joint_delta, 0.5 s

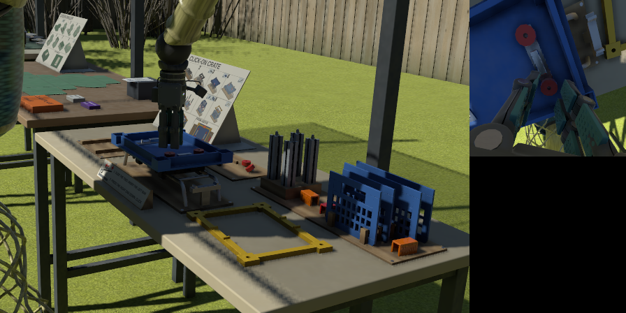R joints 118 30 40 129 -91 -49 125, 536 -101 152, 0 0 -100, -59 -81 1, 33. Torso joints 705. Base. Camera -112 -1554 562, 48 83 -27, 87 -49 5

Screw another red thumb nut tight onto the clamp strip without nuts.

R510492543433591459207505 B500500500
